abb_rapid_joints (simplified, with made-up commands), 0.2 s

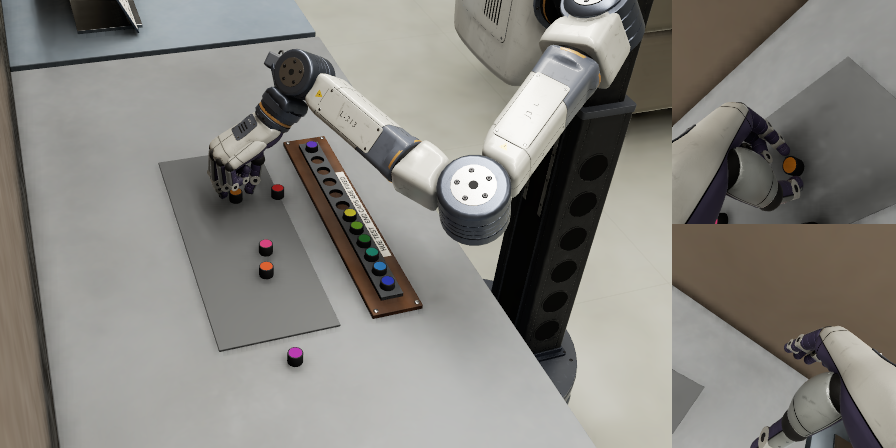R joints 99 26 -68 87 -116 97 -126, 626 -94 336, 0 0 -100, 100 0 0, 96, tips 15 -12 123, 21 106 124, 4 106 125, -13 107 122, -28 104 102. L joints 57 31 -67 105 31 -85 64, 576 90 28, 0 0 -100, -100 0 0, 15, tips 15 -26 125, 15 -68 126, 6 -44 74, -10 -40 66, -21 -39 59. Torso joints 689. Camera 842 1191 887, -29 -72 -63, -94 33 5
T_ROB_R: MoveAbsJ [99.0,25.9,-67.7,86.6,-115.7,96.9,-125.8], v10, fine, tool0;
T_ROB_R: g_MoveTo 96.0;
T_ROB_R: Set_thumb [14.9,-12.0,123.1];
T_ROB_R: Set_index [21.1,105.6,124.2];
T_ROB_R: Set_middle [3.9,106.3,125.3];
T_ROB_R: Set_ring [-12.6,106.7,121.6];
T_ROB_R: Set_little [-28.1,104.4,102.2];
T_ROB_L: MoveAbsJ [57.1,31.3,-67.2,105.2,30.7,-84.8,64.0], v10, fine, tool0;
T_ROB_L: g_MoveTo 15.1;
T_ROB_L: Set_thumb [14.9,-25.6,124.5];
T_ROB_L: Set_index [15.0,-67.6,126.0];
T_ROB_L: Set_middle [5.8,-43.8,74.3];
T_ROB_L: Set_ring [-9.9,-39.9,65.6];
T_ROB_L: Set_little [-21.0,-38.7,59.4];
Set_torso [689.2];

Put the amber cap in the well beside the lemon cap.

T_ROB_L: MoveAbsJ [56.8,31.3,-67.3,105.1,30.3,-84.4,64.1], v20, fine, tool0;
T_ROB_L: g_MoveTo 4.9;
T_ROB_L: Set_thumb [14.9,-33.0,124.5];
T_ROB_L: Set_index [15.0,-61.2,126.0];
T_ROB_L: Set_middle [5.7,-43.9,74.5];
T_ROB_L: Set_ring [-9.9,-39.9,65.8];
T_ROB_L: Set_little [-20.7,-38.7,59.4];
